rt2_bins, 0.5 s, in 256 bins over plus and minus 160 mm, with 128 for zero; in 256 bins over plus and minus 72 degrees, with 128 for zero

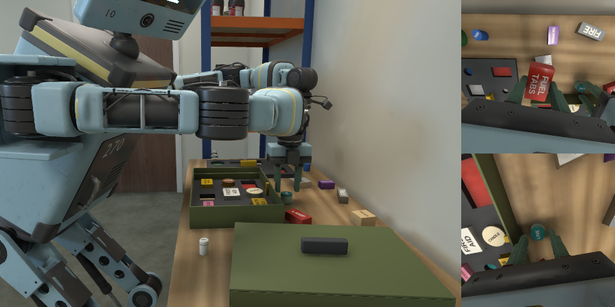R 546 64 46, 0 1 -100, 98 22 0, 42. L 583 225 126, 0 0 -100, -1 -100 0, 43. Base. Camera 491 -792 341, -11 97 -23, 99 12 1

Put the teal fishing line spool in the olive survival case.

0 127 128 114 128 128 128 188 91 111 135 128 128 85 160 128 128 128
